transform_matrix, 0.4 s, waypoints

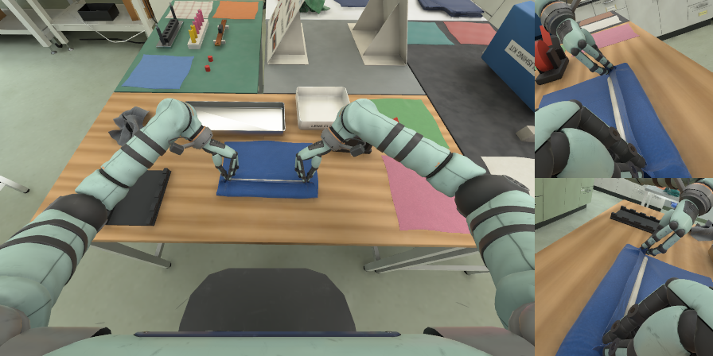R 426 -108 859, -46 5 -89, 15 99 -2, 0, tips 12 33 105, 18 40 105, 4 41 107. L 433 110 858, -46 -6 -88, -15 99 1, 0, tips 11 -33 105, 18 -39 104, 2 -39 106. Base. Head 0 52. Camera 135 0 1348, 51 0 -86, 0 -100 0
right matrix: -0.877 0.147 -0.458 0.426 0.141 0.989 0.048 -0.108 0.460 -0.023 -0.888 0.859; gripper: 0.000; thumb: 0.012 0.033 0.105; index: 0.018 0.040 0.105; middle: 0.004 0.041 0.107
left matrix: -0.873 -0.153 -0.463 0.433 -0.142 0.988 -0.058 0.110 0.467 0.015 -0.884 0.858; gripper: 0.000; thumb: 0.011 -0.033 0.105; index: 0.018 -0.039 0.104; middle: 0.002 -0.039 0.106
base: 0.000 0.000 0.000
head: -0.001 0.900

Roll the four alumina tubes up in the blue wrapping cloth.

right matrix: -0.878 0.148 -0.456 0.428 0.141 0.989 0.048 -0.108 0.458 -0.023 -0.889 0.859; thumb: 0.016 0.063 0.089; index: 0.015 0.022 0.095; middle: 0.004 0.029 0.099
left matrix: -0.873 -0.154 -0.462 0.434 -0.143 0.988 -0.058 0.110 0.465 0.016 -0.885 0.858; thumb: 0.016 -0.062 0.090; index: 0.015 -0.022 0.095; middle: 0.005 -0.029 0.100
base: 0.001 0.001 -0.001
head: 0.003 0.889
